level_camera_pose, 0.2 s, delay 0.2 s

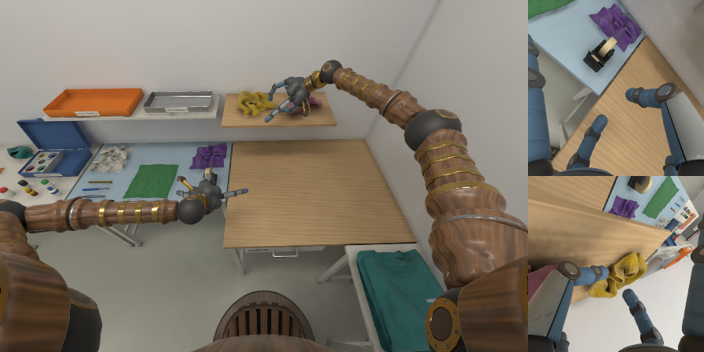R 54 526 843, -72 64 28, -60 -77 23, 40, tips 0 -30 179, 146 0 158, 0 29 179, -146 0 157. L -225 722 473, -3 71 71, -2 -71 70, 49, tips 0 34 179, 144 0 160, 0 -34 179, -146 0 157. Base. Head 0 52. Camera 1730, 0 79 61, 100 0 0
R513632461428564528440423523040t500500500i500500500m500500500r500500500 L444680368497571571498429570049t500500500i500500500m500500500r500500500 B500500500 E500500

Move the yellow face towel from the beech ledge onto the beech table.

R511633463428564527440423523040 L443680368497570571498429570049i503500497
